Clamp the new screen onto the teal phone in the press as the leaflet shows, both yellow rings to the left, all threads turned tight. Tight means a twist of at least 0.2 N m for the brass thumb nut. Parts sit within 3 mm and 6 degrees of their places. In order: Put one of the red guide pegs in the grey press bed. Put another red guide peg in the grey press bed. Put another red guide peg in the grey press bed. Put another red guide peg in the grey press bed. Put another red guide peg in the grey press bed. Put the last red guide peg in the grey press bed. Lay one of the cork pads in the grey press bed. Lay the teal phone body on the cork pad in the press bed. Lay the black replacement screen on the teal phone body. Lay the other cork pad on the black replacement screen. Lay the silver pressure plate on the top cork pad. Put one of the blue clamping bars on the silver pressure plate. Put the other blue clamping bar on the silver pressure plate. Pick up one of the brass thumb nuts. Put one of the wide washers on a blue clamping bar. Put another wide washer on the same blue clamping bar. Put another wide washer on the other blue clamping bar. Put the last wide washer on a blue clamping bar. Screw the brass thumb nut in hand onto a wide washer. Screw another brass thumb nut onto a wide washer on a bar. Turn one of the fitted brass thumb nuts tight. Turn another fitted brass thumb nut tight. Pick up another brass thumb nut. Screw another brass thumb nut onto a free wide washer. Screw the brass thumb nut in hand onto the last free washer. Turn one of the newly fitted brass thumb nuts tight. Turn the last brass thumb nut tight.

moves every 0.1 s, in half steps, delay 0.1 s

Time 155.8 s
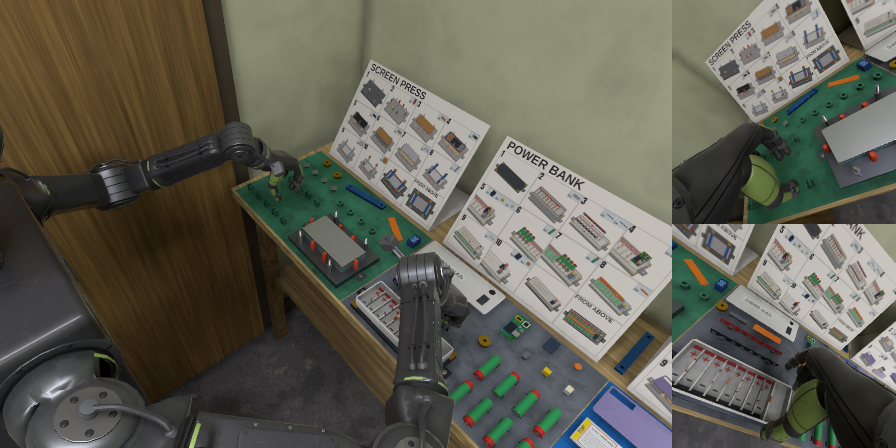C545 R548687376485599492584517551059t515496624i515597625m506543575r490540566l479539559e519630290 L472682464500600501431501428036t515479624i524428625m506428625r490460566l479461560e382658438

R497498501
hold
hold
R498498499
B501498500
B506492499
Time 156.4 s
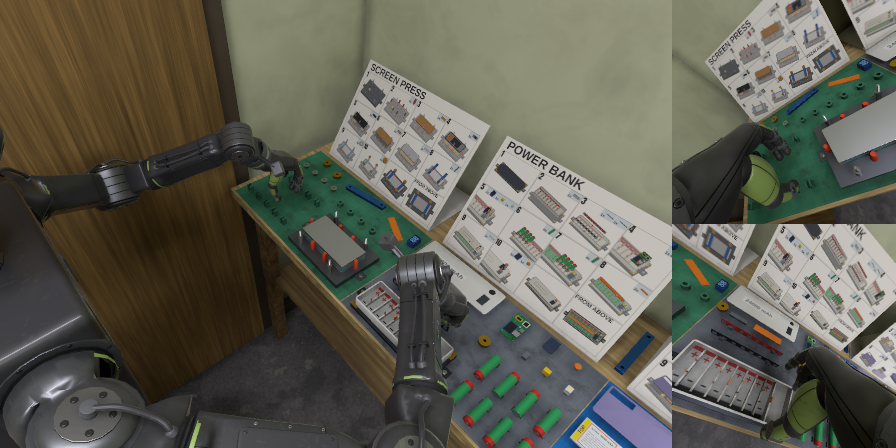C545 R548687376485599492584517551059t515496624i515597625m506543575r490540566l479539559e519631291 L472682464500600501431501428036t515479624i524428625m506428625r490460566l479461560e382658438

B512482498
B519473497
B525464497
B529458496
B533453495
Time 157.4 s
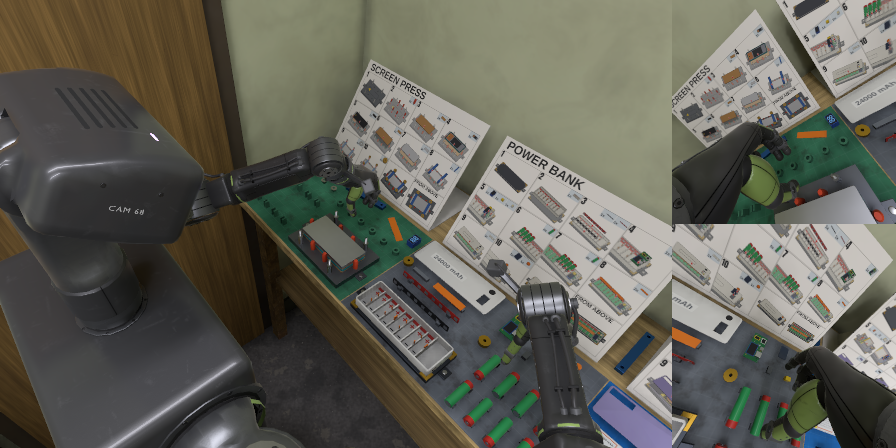C545 R595687360485599492586517549059t515496624i515597625m506543575r490540566l479539559e564631276 L522682450500600501429501429036t515479624i524428625m506428625r490460566l479461560e431658426

L496496498 B531456495
B527461496
B521469497
B516477498
B510486498
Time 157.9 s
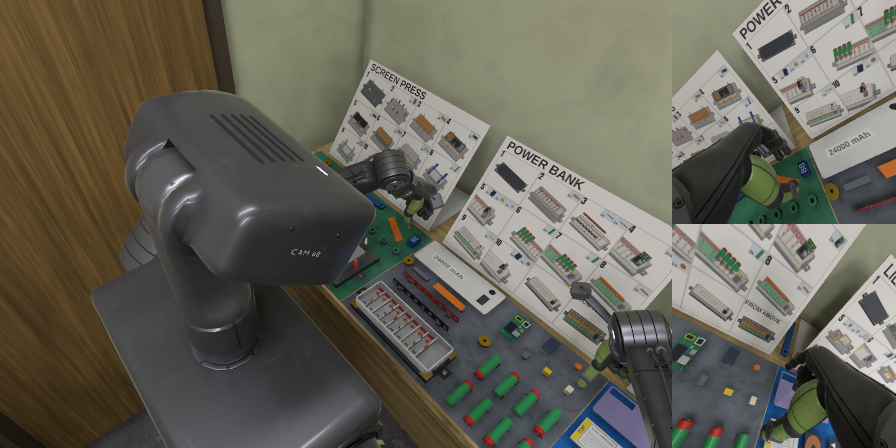C545 R623687350485599493586517547059t515496624i515597625m506543575r490540566l479539559e590630266 L552682441500600501428501431036t515479624i524428625m506428625r490460566l479461560e460658419

hold
hold
hold
hold
hold
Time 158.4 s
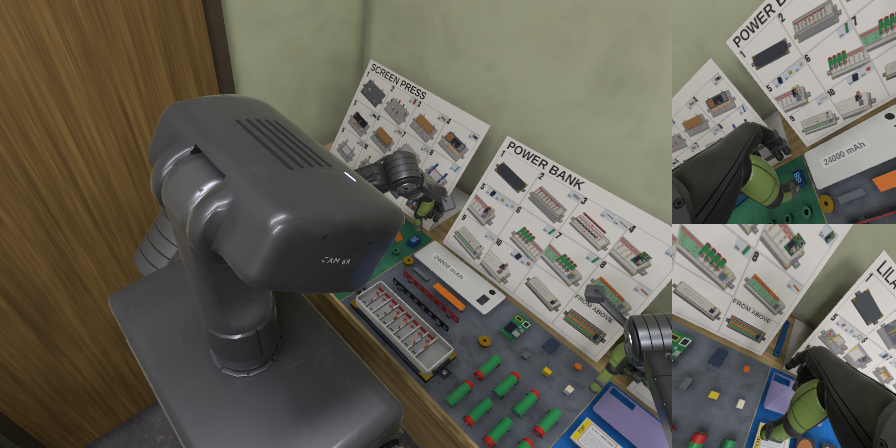C545 R626686349485599493587516547059t515496624i515597625m506543575r490540566l479539559e594630264 L555682440501600501428501431036t515479624i524428625m506428625r490460566l479461560e464658418

hold
hold
hold
hold
hold
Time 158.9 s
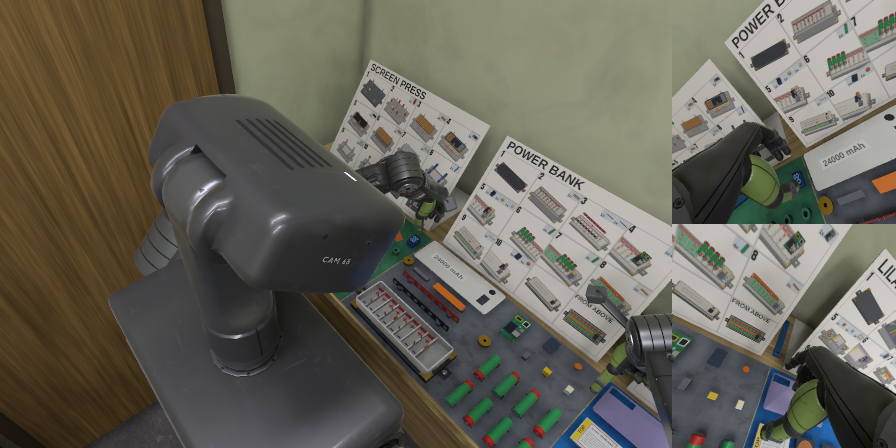C545 R627687348485599493587517547059t515496624i515597625m506543575r490540566l479539559e594631264 L556682440500600501428501431036t515479624i524428625m506428625r490460566l479461560e465658418

R510512515499506502500 L498498499
R523528528499514502500
R528536537498518504500
R528536537498518504500
R524532531499514502500
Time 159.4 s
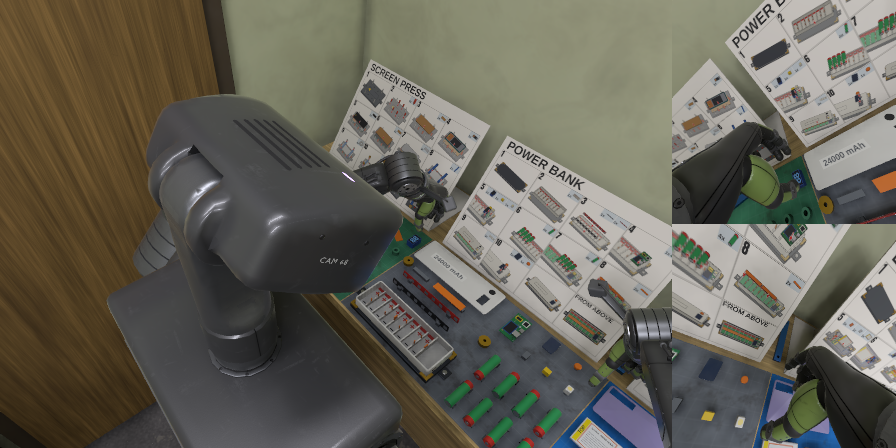C545 R631692354482598493590519539059t515496624i515597625m506543575r490540566l479539559e594633273 L556682440500600501428501431036t515479624i524428625m506428625r490460566l479461560e465658418

R517528523500510500500
R510524512501506498500
R504520505501504498500
R504518502
R502514501
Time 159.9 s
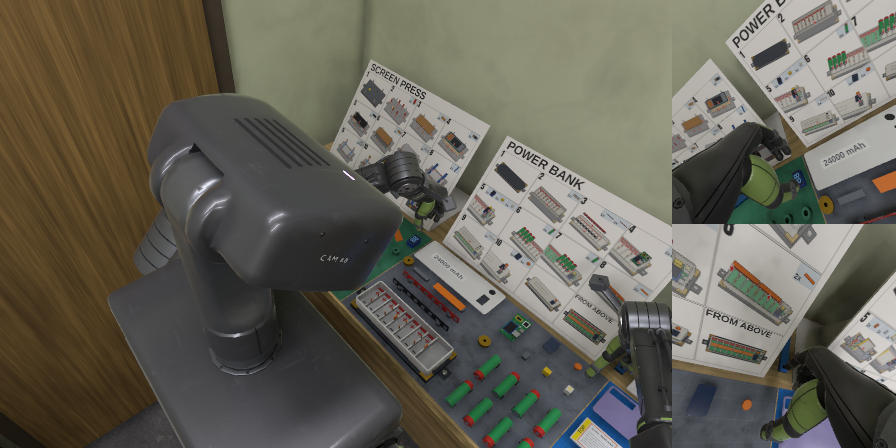C545 R636700359480598494593520531059t515496624i515597625m506543575r490540566l479539559e592637283 L556682440501600501428501431036t515479624i524428625m506428625r490460566l479461560e465658418

R500508500
hold
hold
hold
hold
Ri501501500
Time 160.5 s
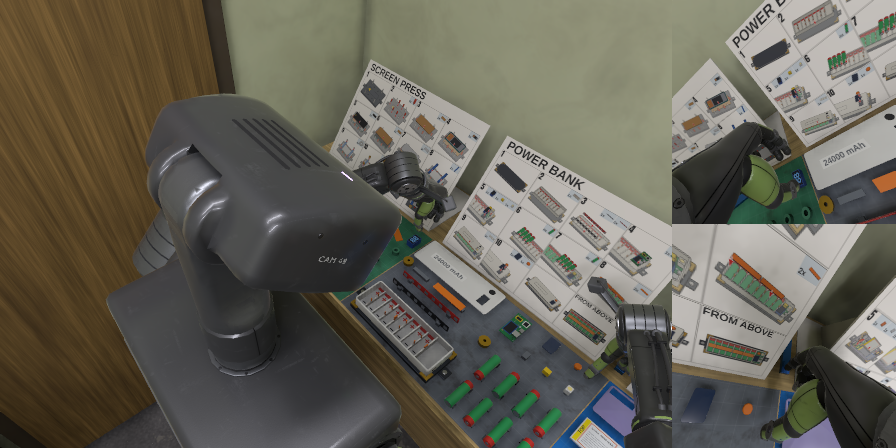C545 R637702360481598495593519531058t515496624i514596625m506543575r490540566l479539559e591637285 L556682440501600501428501431036t515479624i524428625m506428625r490460566l479461560e465658418

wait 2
R485500499
R472500501498498504500
R468498501499498506500i501500500
R469498499499500506500
R469498495496498507500i501498501
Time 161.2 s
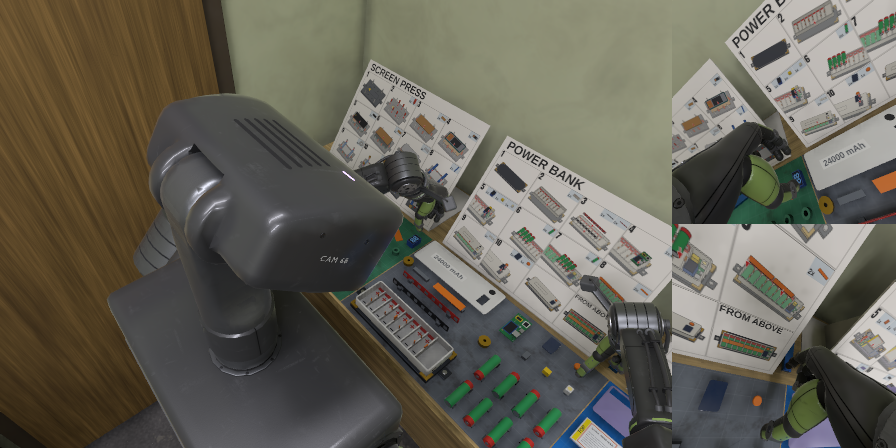C545 R632702361479598494592521531060t515496624i515599625m506543575r490540566l479539559e591638283 L556682440501600501428501431036t515479624i524428625m506428625r490460566l479461560e465658418

R471498491496498507500i501497501
R472496489498498508500
R470496489498498508500i500496500e503494490
R471498487497498505500
R474498486497498505500
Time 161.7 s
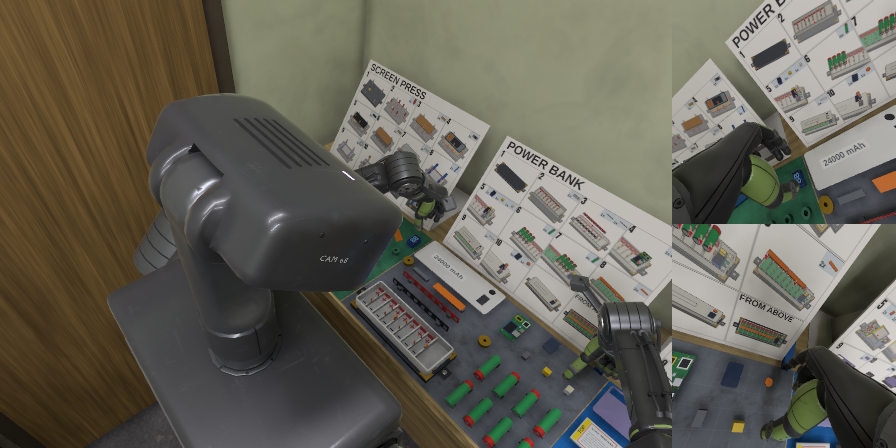C545 R624701358474596492591527532059t515496624i516597625m506543575r490540566l479539559e592638281 L556682440501600501428501431036t515479624i524428625m506428625r490460566l479461560e465658418

R474498486
R472498485500498504500i500499501
R474498484
R474498484
R474500484499500502500
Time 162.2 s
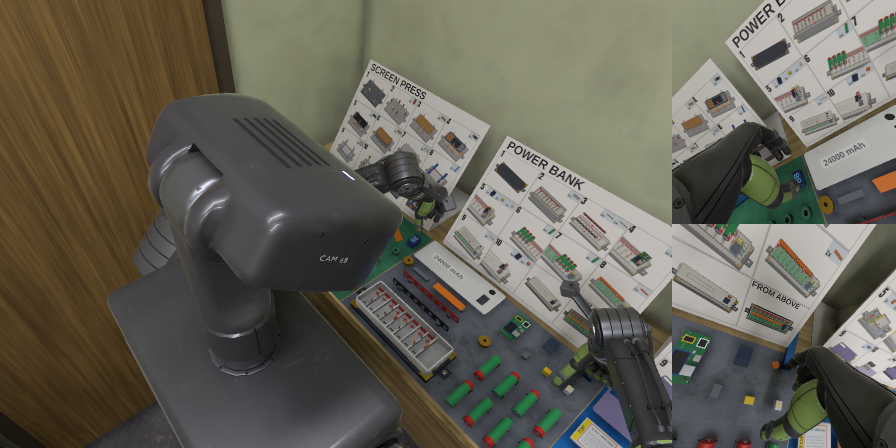C545 R618701355472596491590529534059t515496624i515597626m506543575r490540566l479539559e592638276 L556682440500600501428501431036t515479624i524428625m506428625r490460566l479461560e465658418

R475500482
R476500481
R476500481
R476500481
R479496480499498502500
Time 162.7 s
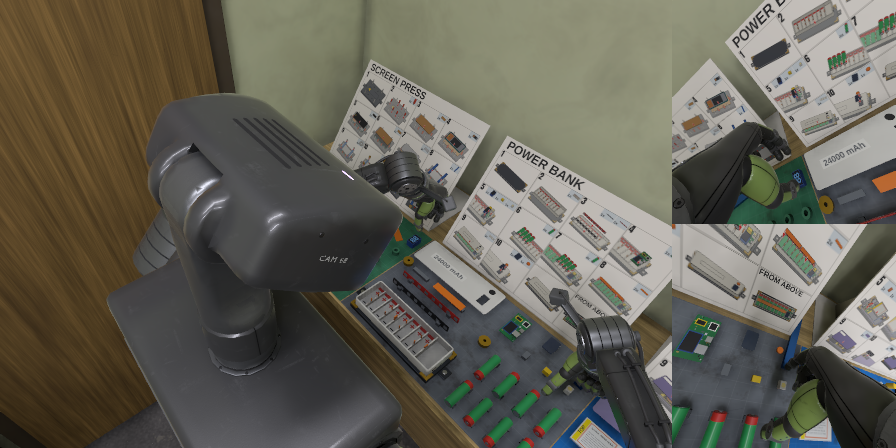C545 R611701350472596491589530534059t515496624i515597626m506543575r490540566l479539559e592638270 L556682440500600501428501431036t515479624i524428625m506428625r490460566l479461560e465658418

R489480487500494500500i499498500
R500462496504488497500i500499500
R509466505507474490500i500501499e506480485
R513482505512462486500
R518492505513456484500
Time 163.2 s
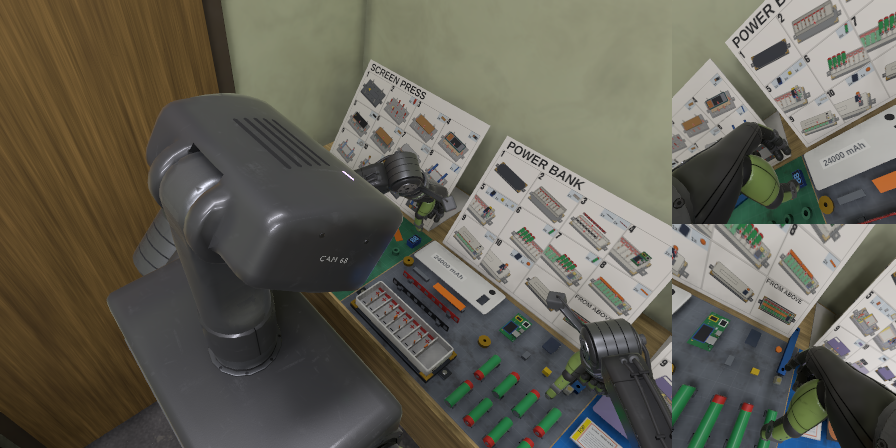C545 R611696349478597490585524548058t515496624i515595625m506543575r490540566l479539559e593636265 L556682440500600501428501431036t515479624i524428625m506428625r490460566l479461560e465658418

R518494505514452482500i500501500
R515494506514452482500
R516496504516454483500
R516496504516454483500
R516496504513456484500
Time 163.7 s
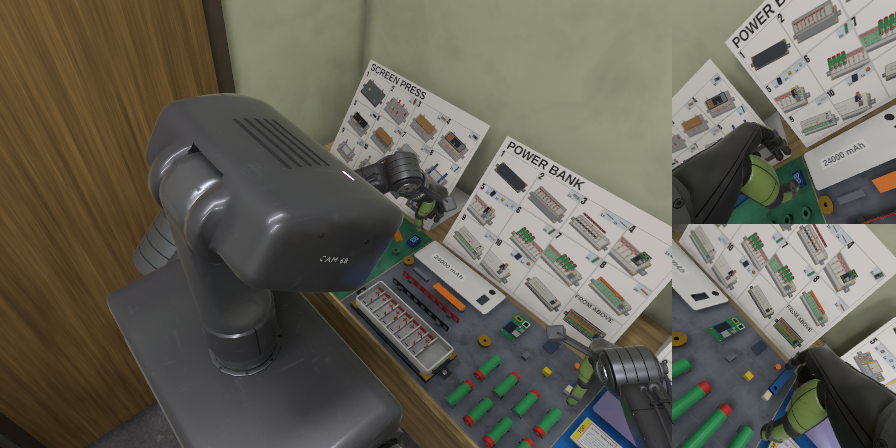C545 R617695351497600498558503582059t515496624i515597625m506543575r490540566l479539559e592635257 L556682440500600501428501431036t515479624i524428625m506428625r490460566l479461560e465658418

R512496502509466487500
R508496502507476490500
R504496500505488496500
hold
hold
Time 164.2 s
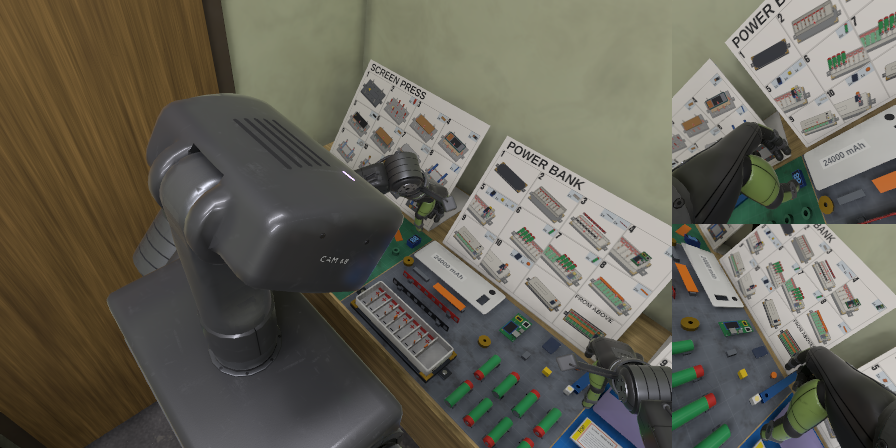C545 R620694352506600505537493593059t515496624i515597625m506543575r490540566l479539559e592634253 L556682440500600501428501431036t515479624i524428625m506428625r490460566l479461560e465658418

R496498500500500500500
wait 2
R498498499
Rt500498500i502503500m499501511
Rt500495500i505506500m498515535
Rt500493499i507508499m499537547
Rt500494499i506505499m501558537
Ri504503499m502543517
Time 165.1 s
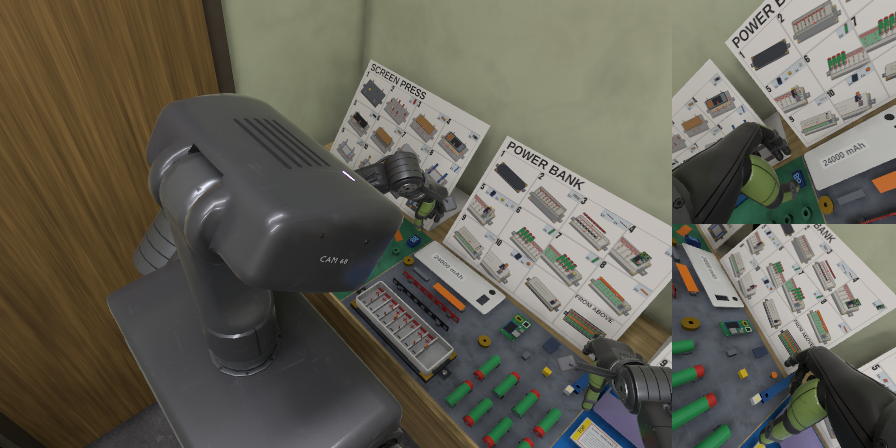C545 R620694352506600505537493593073t515491624i520603625m505556610r490540566l479539559e592634253 L556682440500600501428501431036t515479624i524428625m506428625r490460566l479461560e465658418

Rm501528502
Rm500511499
hold
hold
hold
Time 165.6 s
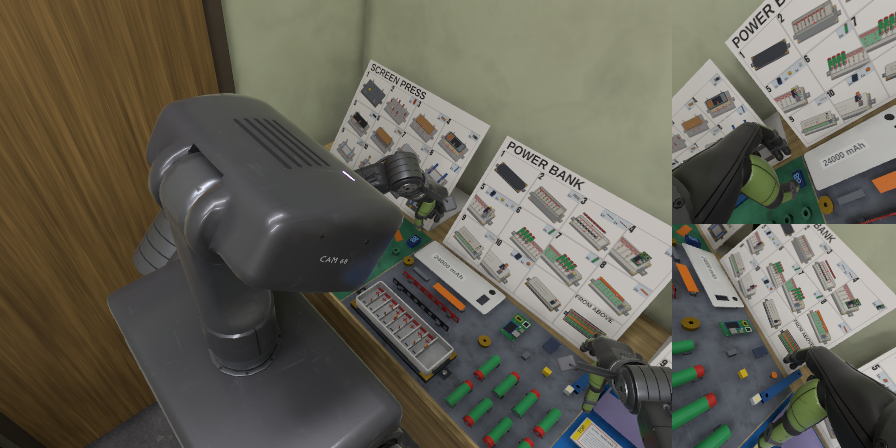C545 R620694352506600505537493593096t515488623i524606624m506606626r490540566l479539559e592634253 L556682440500600501428501431036t515479624i524428625m506428625r490460566l479461560e465658418

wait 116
R498498499500490500500t500516501i500484501m500489499
R500500500500482500500
R502502501497480501500t500514501i500486501m500489500
R499502502497478501500t500512500i500488500m500487500
R501502503497474501500t500513500i500487500m500487500e505494516
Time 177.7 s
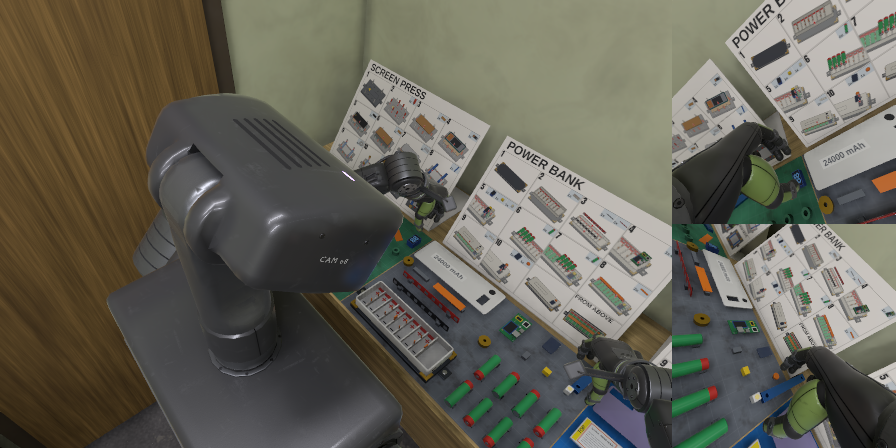C545 R621695352504600505525494597072t515504625i524589625m506594625r490540566l479539559e592634254 L556682440500600501428501431036t515479624i524428625m506428625r490460566l479461560e465658418

R501502503499470502500t500513500i500489500m500488500
R501502503499468502500t500511500i500488500m500488500
R502504501497468501500t500509500i500489500m500488500
R504504502498466499500t500508500i500494500m500488500
R501504503498466499500t500503500i500496500m500495500
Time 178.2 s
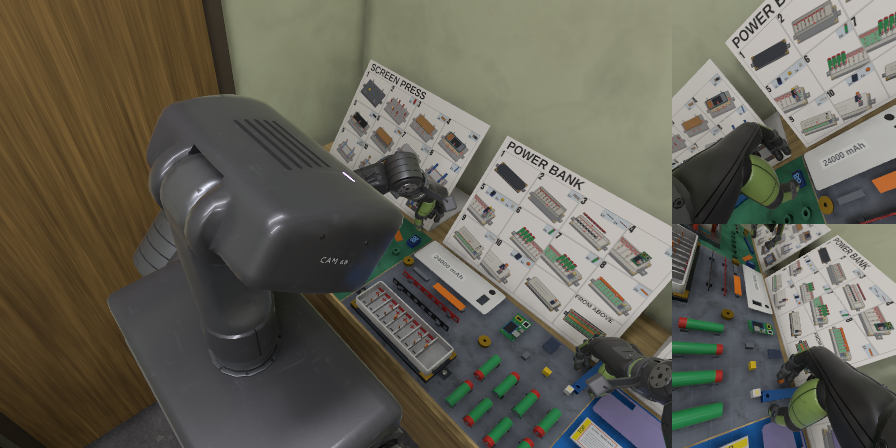C545 R621696353502600504496496600034t515522625i524570625m506573625r490540566l479539559e593634259 L556682440500600501428501431036t515479624i524428625m506428625r490460566l479461560e465658418

R501502503497466501500t500503500m500496500
R501502503497464501500t500507498i500495499m500497499r500500499
R504506505497454501500t500501500i500499500m501500500r500500501
R504510505497448501500t499500500i500501500m501500500
R503516504497458501500t500498501r500500501
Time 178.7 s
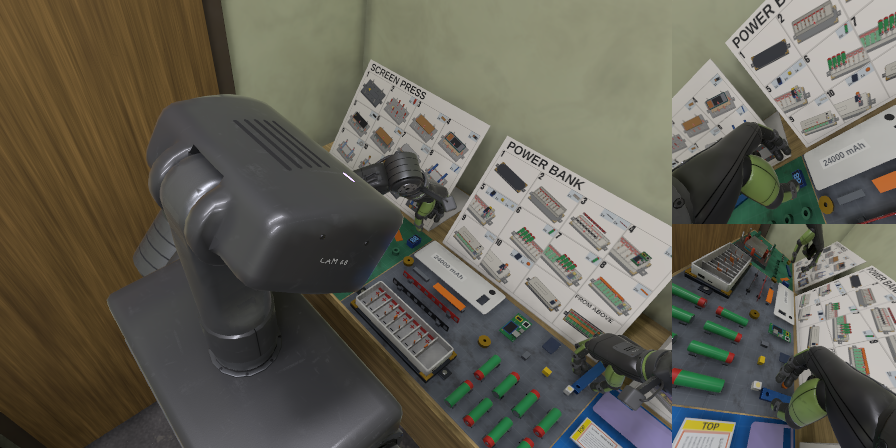C545 R623698354500600502460498591024t515528624i524566625m506568625r490540566l479539559e593637270 L556682440500600501428501431036t515479624i524428625m506428625r490460566l479461560e465658418

R499520502498474499500i500501500
R498514499498488499500
hold
hold
hold
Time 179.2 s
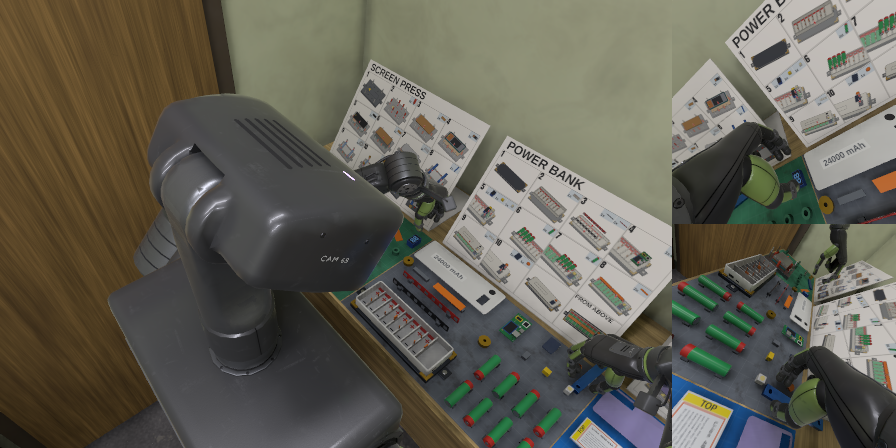C545 R623702354500600501445499583026t515526625i524567625m507568625r490540566l479539559e591639280 L556682440501600501428501431036t515479624i524428625m506428625r490460566l479461560e465658418

hold
hold
hold
R496498498
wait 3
R496510498
R496522498
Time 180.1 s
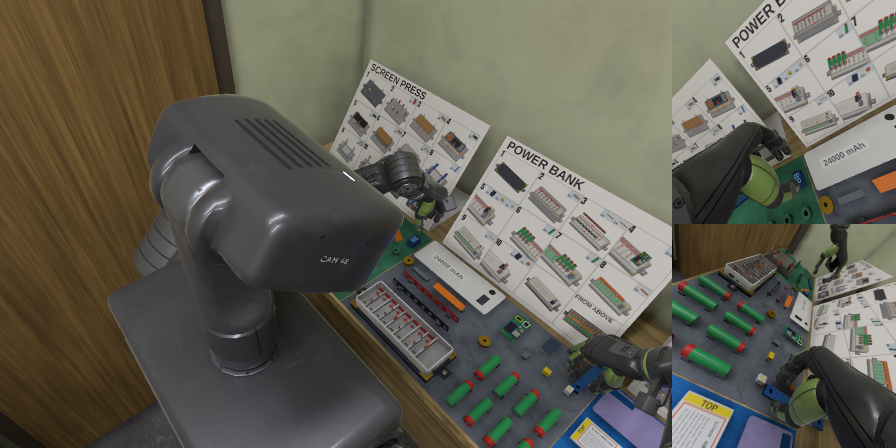C545 R623702354500600501445499583026t515526625i524567625m507568625r490540566l479539559e591639280 L556682440500600501428501431036t515479624i524428625m506428625r490460566l479461560e465658418

R496524500
R496516500
R496508498
hold
hold
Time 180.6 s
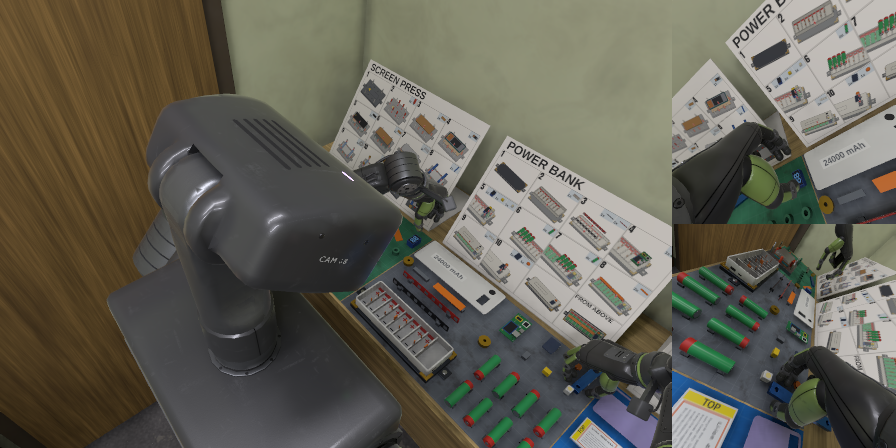C545 R623707354500600501445499583026t515526625i524567625m507568625r490540566l479539559e590641282 L556682440501600501428501431036t515479624i524428625m506428625r490460566l479461560e465658418

hold
Rt500506500i500495500m500496500
R496504498499500502500
Ri500495500m500495500
R496504500503500499500t500507499i500495500m500495500
Rt500508499i500495500m500495500
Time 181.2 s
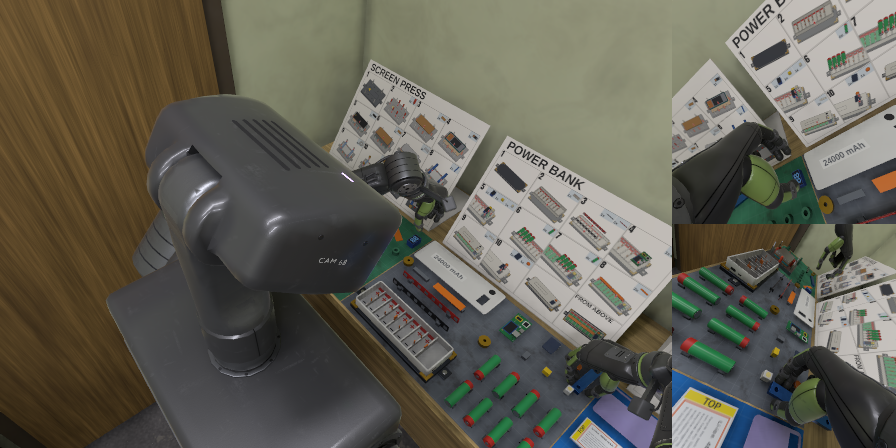C545 R623707354500600500445500583020t515528625i524562625m507563625r490540566l479539559e590641283 L556682440501600501428501431036t515479624i524428625m506428625r490460566l479461560e465658418

R496504498t500508499i500495500m500495500
Rt500504499i500499500m499500500
Rt500513496i499495498m499496498r500501498l500501499
Rt502523492i498491496m499492496r500500497l500500498
Rt502528489i497488495m499489494r500500497l501500497
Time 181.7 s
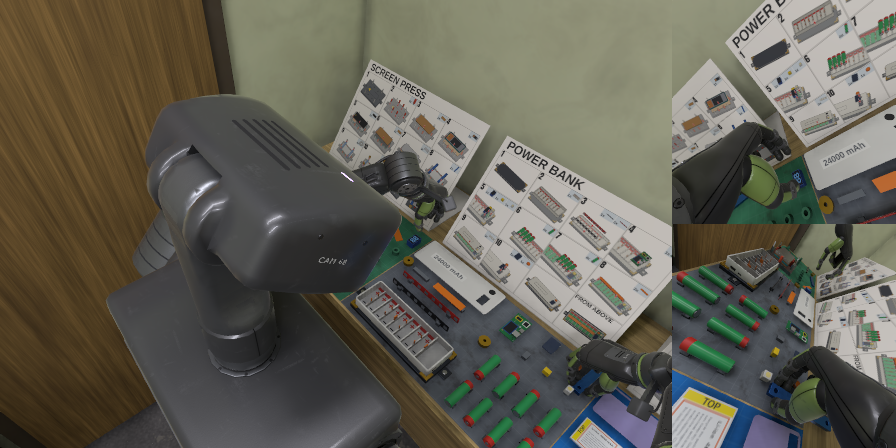C545 R623707354500600501445499584014t515530625i524559626m506560625r490540565l479539559e590641282 L556682440501600501428501431036t515479624i524428625m506428625r490460566l479461560e465658418

Ri498488495r500500497l501500497
Ri498487495m500488495r500500497
Rm500489495r500500497l500500498
Rr500500497l500500498
R496500498
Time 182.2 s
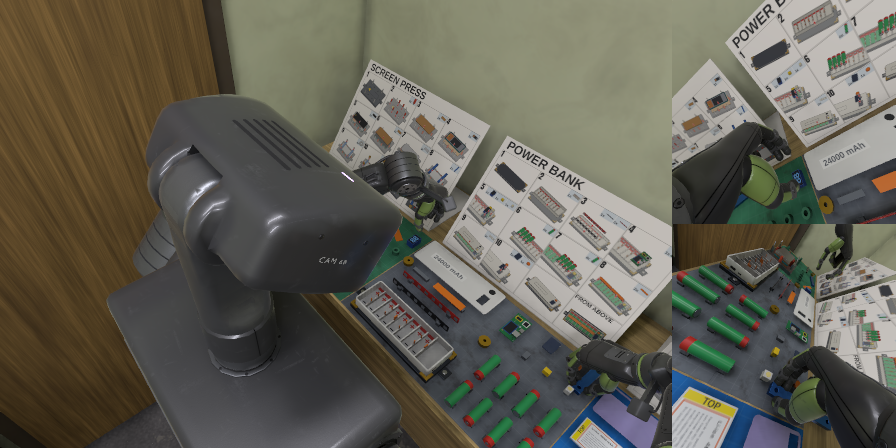C545 R623707354500600501445499584012t515532624i524559625m507560625r490540561l479539555e590641282 L556682440501600501428501431036t515479624i524428625m506428625r490460566l479461560e465658418

R496494498r500501497l500501498
R497488496
R497482496
R500478496500500500500r499501498l500501499e506484501
R500478496
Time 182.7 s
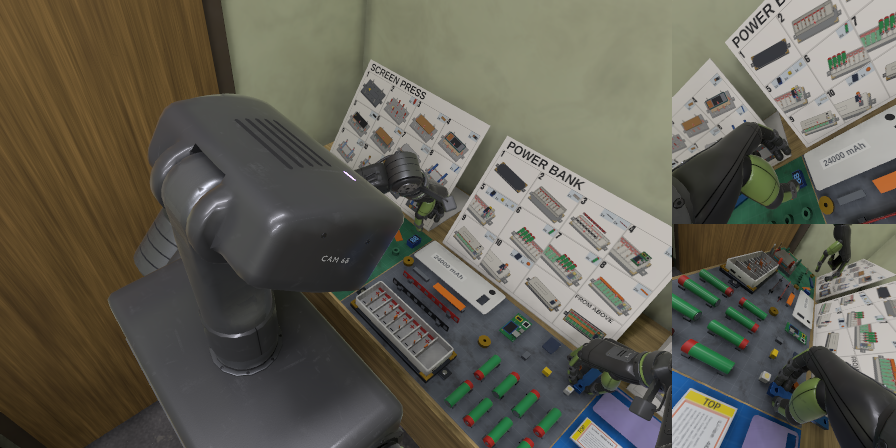C545 R623705354500600501445499583012t515532624i524559625m506560625r490541558l479540552e591640280 L556682440500600501428501431036t515479624i524428625m506428625r490460566l479461560e465658418

R500484496
Rt503526490r500502499l500501499
R498496499
hold
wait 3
R489478492
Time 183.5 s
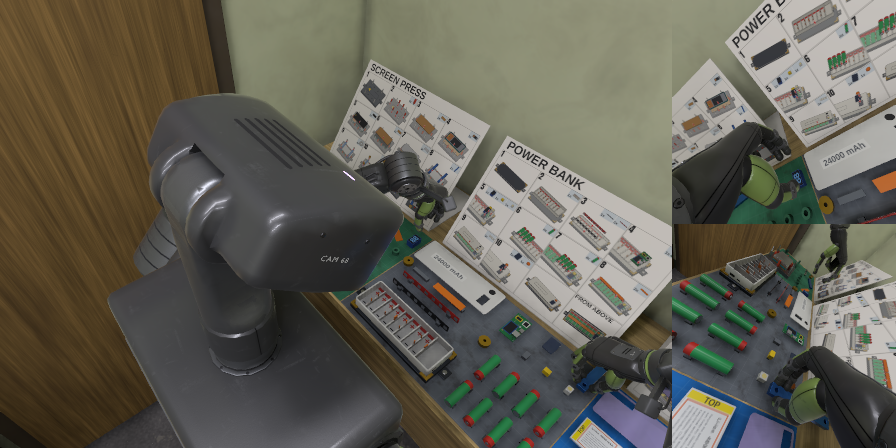C545 R623702354500600501445499583012t515532624i524559625m506560625r490543556l478542551e592638280 L556682440500600501428501431036t515479624i524428625m506428625r490460566l479461560e465658418

R479460484
R473450479
R467450478
R454452480
R440458484
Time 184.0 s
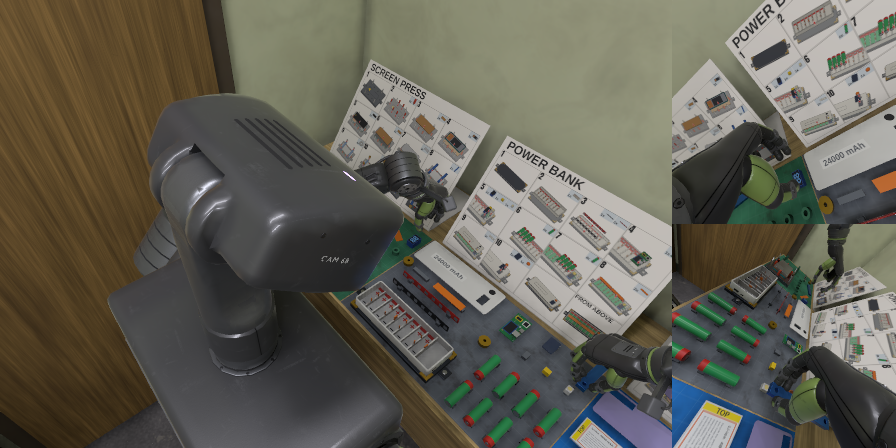C545 R618693350500600501445499583012t515532624i524559625m506560625r490543556l478542551e593635269 L556682440501600501428501431036t515479624i524428625m506428625r490460566l479461560e465658418

R428466487502500501500
R420472489e498486456
R417476494502502501500
R415480502
R416486514502500501500
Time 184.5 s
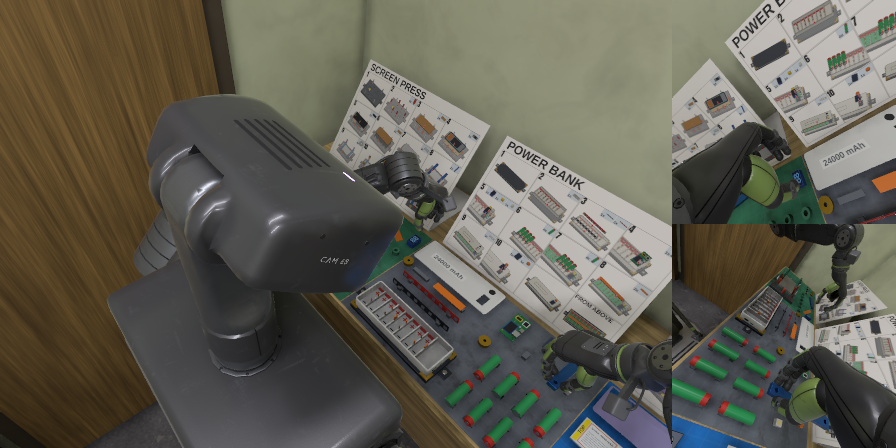C545 R599685347500600502445498584012t515532624i524559625m506560625r490543556l478542551e593631255 L556682440500600501428501431036t515479624i524428625m506428625r490460566l479461560e465658418

R419488525
R420492535
R424494541
R425496544e505502546
R425498544e504502552
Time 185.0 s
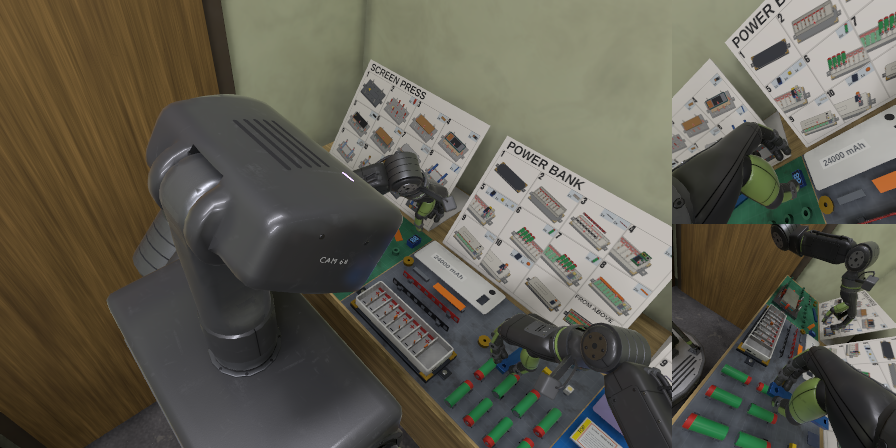C545 R577682354500600503445498584012t515532624i524559625m506560625r490543556l478542551e593632259 L556682440500600501428501431036t515479624i524428625m506428625r490460566l479461560e465658418

R426498545e502506551
R427498543
R427496543
R426496545
R427498543
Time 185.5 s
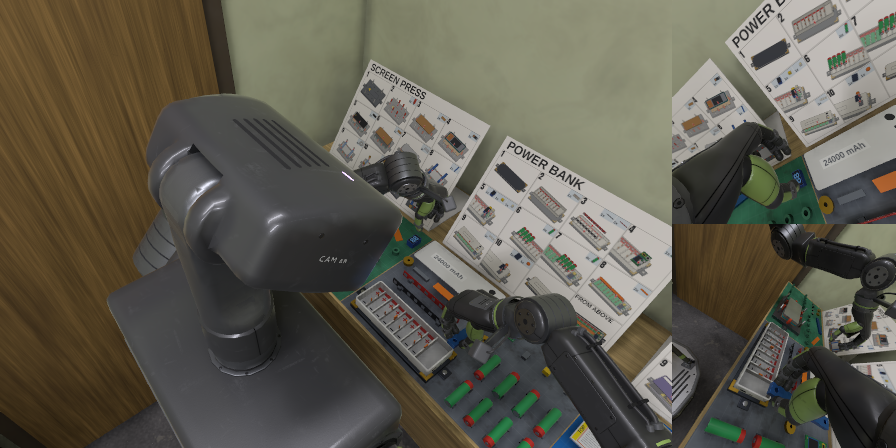C545 R557682366500600503445498584012t515532624i524559625m506560625r490543556l478542551e594634274 L556682440500600501428501431036t515479624i524428625m506428625r490460566l479461560e465658418

R431498540
R444498534
R457498525
R476498510
hold
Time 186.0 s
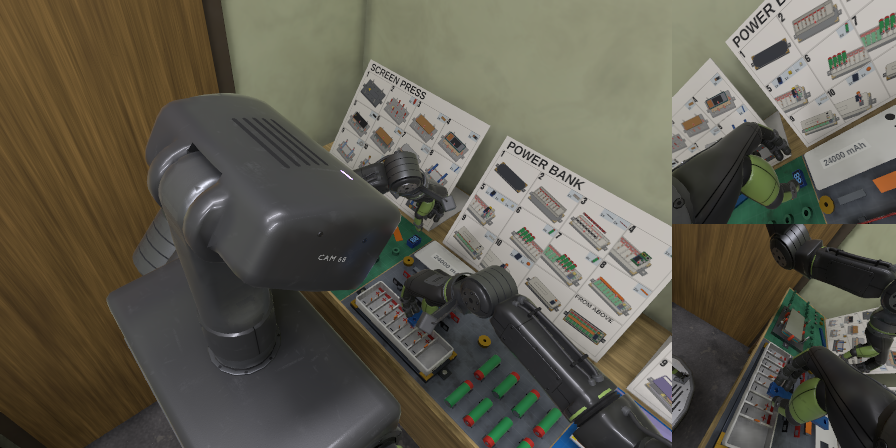C545 R541682377500600502445498584012t515532624i524559625m506560625r490543556l478542551e590636289 L556682440501600501428501431036t515479624i524428625m506428625r490460566l479461560e465658418

R499498497502500501500
hold
hold
R499496497
hold
Ri497486495m499488494
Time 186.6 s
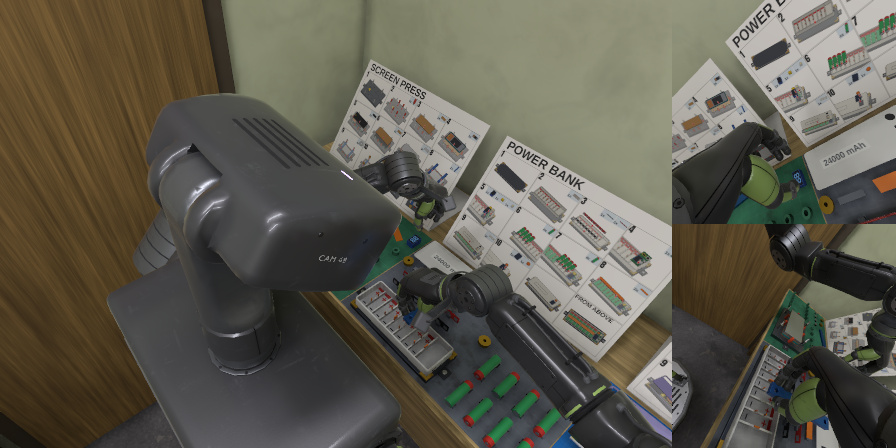C545 R540682377499600503446497584012t515532624i524559625m506560625r490543556l478542551e590637290 L556682440501600501428501431036t515479624i524428625m506428625r490460566l479461560e465658418

hold
hold
R502498496
hold
hold
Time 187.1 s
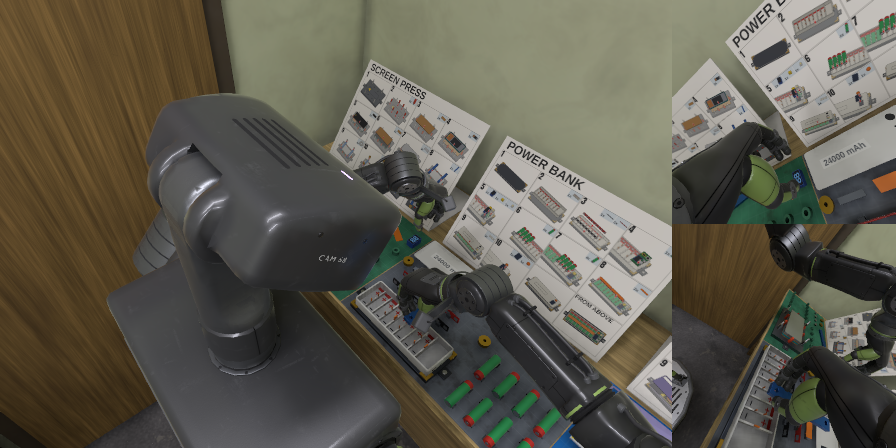C545 R540682377499600503445497584012t515532624i523559625m506560625r490543556l478542551e590637289 L556682440501600501428501431036t515479624i524428625m506428625r490460566l479461560e465658418

hold
B500503501
B500512503
B501525506
B501537509
B501546512
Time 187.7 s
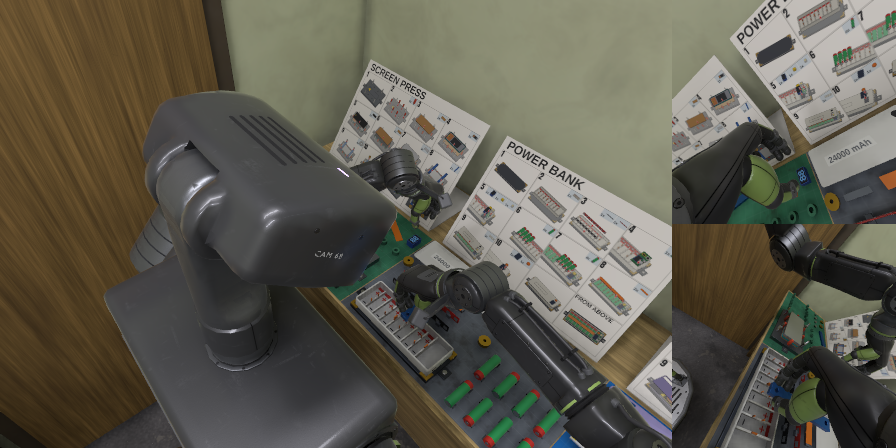C545 R537682380499600504445496583012t515532624i523559625m506560625r490543556l478542551e587637294 L553682443500600501428501430036t515479624i524428625m506428625r490460566l479461560e461658422

B501552514
B501554515
B501552514
B501547512
B501539511
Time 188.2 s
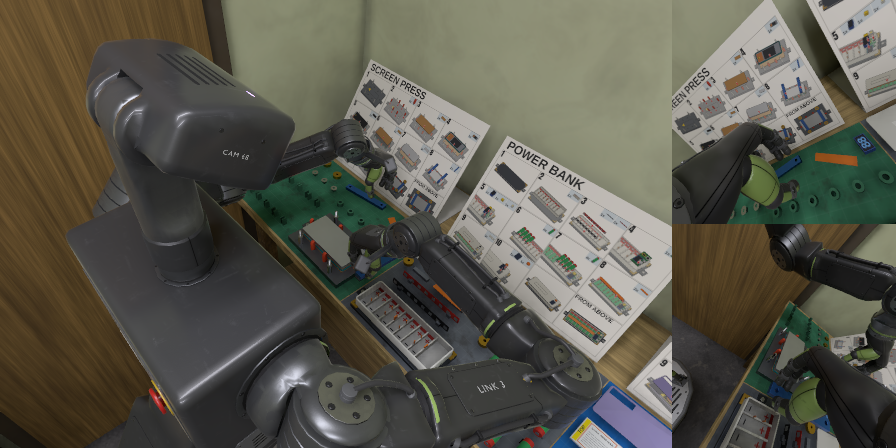C545 R515682407499600503440497580012t515532624i523559625m506560625r490543556l478542551e571637322 L527682471501600501432501427036t515479624i524428625m506428625r490460566l479461560e437658442

R504498493 B501529508
B500517505
hold
hold
hold
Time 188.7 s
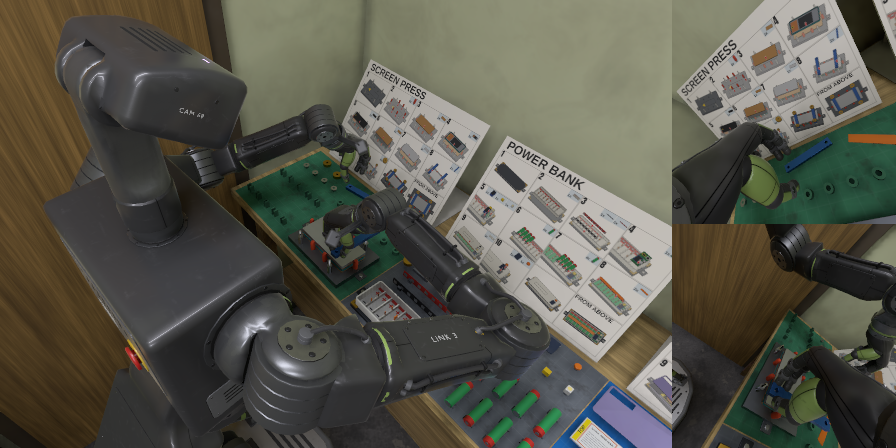C545 R504683419499600503438497579012t515532624i523559625m506560625r490543556l478542551e562637334 L514682483501600500434501425036t515479624i524428625m506428625r490460566l479461560e426658452

hold
Rt503525491
hold
hold
hold
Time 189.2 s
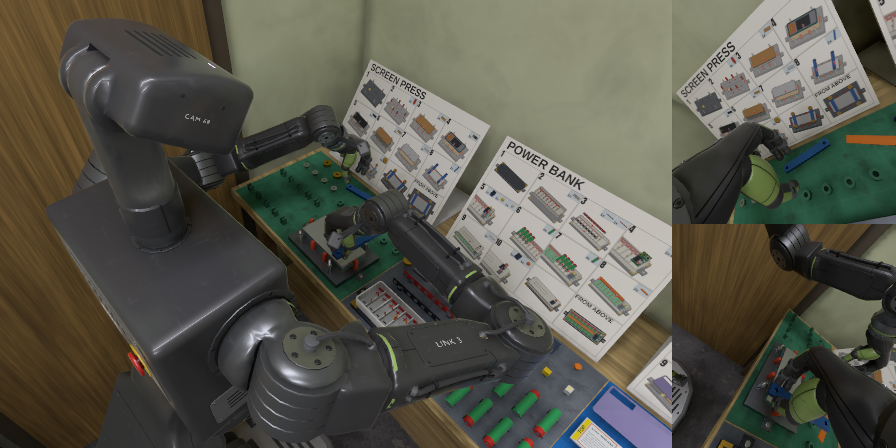C545 R505683418499600503439497579012t515532624i523559625m506560625r490543556l478542551e562637335 L515682482500600501434501425036t515479624i524428625m506428625r490460566l479461560e426658452

hold
R490508506501500498500
R480518517502500496500
R478522520501500494500
R483522516
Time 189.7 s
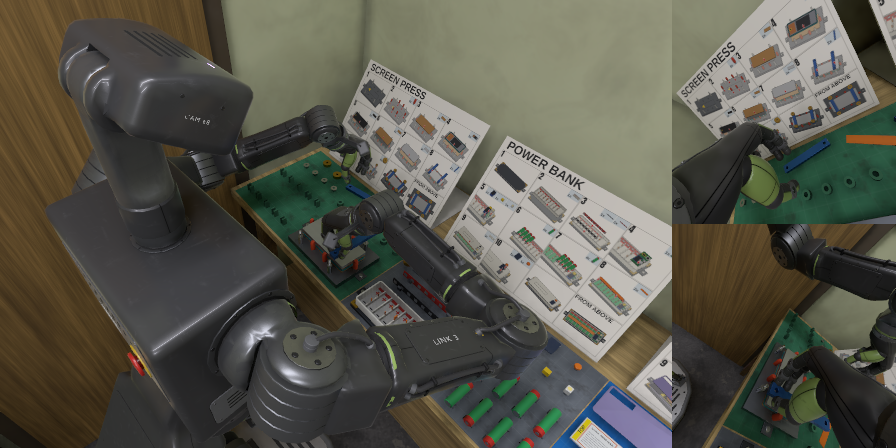C545 R502685420500600503438497579012t515532625i523559625m506559625r490543556l478542551e560638337 L515682482500600501434501425036t515479624i524428625m506428625r490460566l479461560e426658452

R486522509
R494520503
R498512499
hold
hold
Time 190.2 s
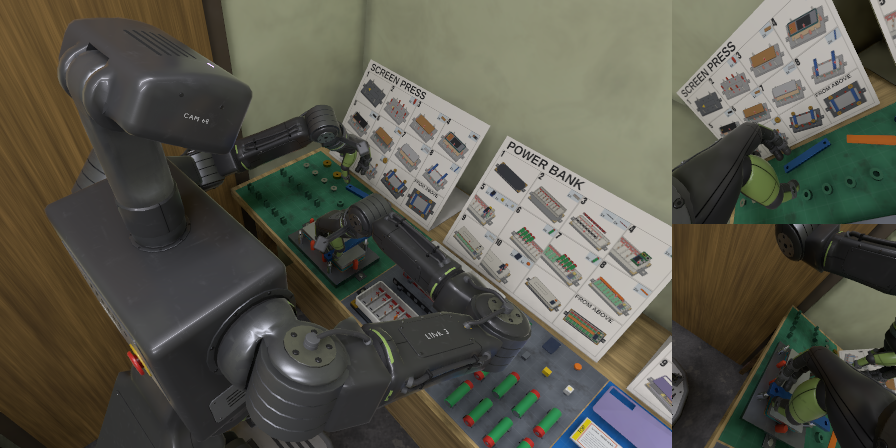C545 R500690423502600503439499579012t515532625i523559625m506559625r490543556l478542551e558641341 L515682482500600501434501425036t515479624i524428625m506428625r490460566l479461560e426658452

hold
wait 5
R501500498504500502500 L513518509
R502504496505500503500t502525490 L527542521
R502506496 L539560530
R500504496 L542566531
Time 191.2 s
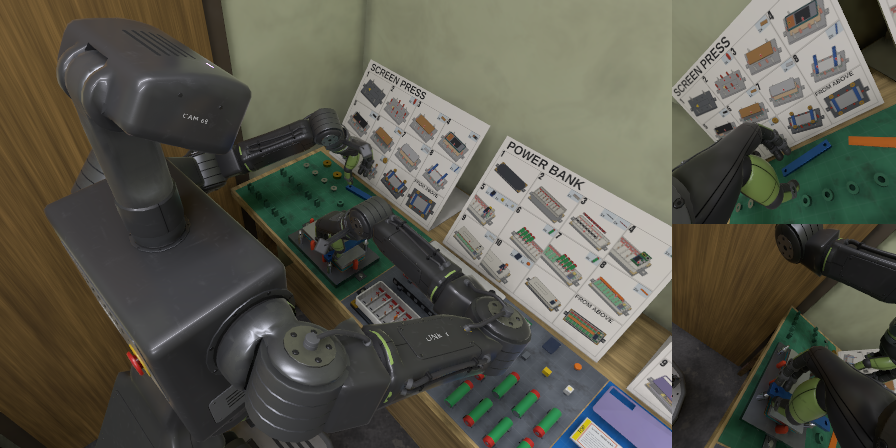C545 R500691423501600505439496579012t515532624i523559625m506559625r490543556l478542551e558642340 L518687484500600500434501425036t515479624i524428625m506428625r490460566l479461560e428659451

R499506497 L528560519
R499508497 L511546506
R499512497 L500524500
R499514497
R499514497 L499498497
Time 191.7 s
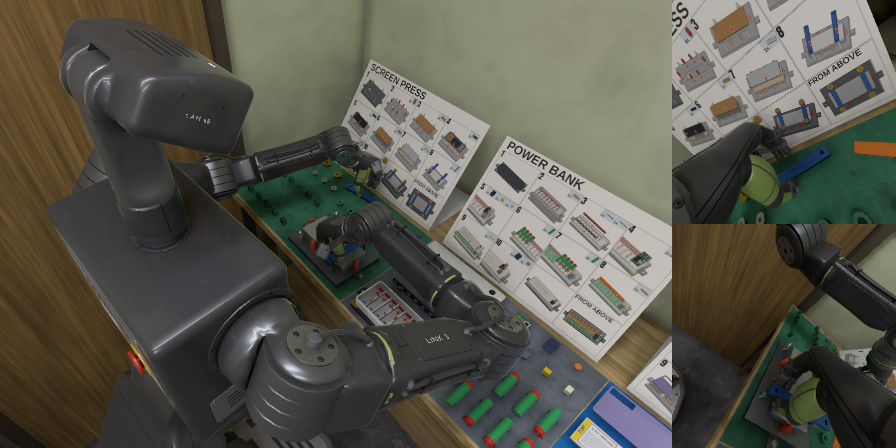C545 R500694423501600505439496579012t515532624i523559625m506560625r490543556l478542551e557643339 L524701490500600501434500425036t515479624i524428625m506428625r490460566l479461560e434661448

R498510499
R498504499
R499500497
hold
hold
